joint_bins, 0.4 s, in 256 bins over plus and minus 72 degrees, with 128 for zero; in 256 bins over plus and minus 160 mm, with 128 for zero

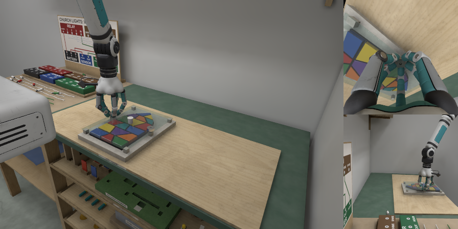R joints -22 42 109 0 28 31, 519 187 64, 0 0 -100, 99 -16 0, 21, tips 0 -18 146, 17 -6 146, 11 15 146, -11 16 146, -18 -5 146. Torso joints 812. Base. Camera 20 -423 438, 75 49 -44, 57 -82 5

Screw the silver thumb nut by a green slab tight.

128 128 128 128 129 188 10 128 128 128 128 129 128 128 128 128 128 128 128 128 127 128 128 128 128 128
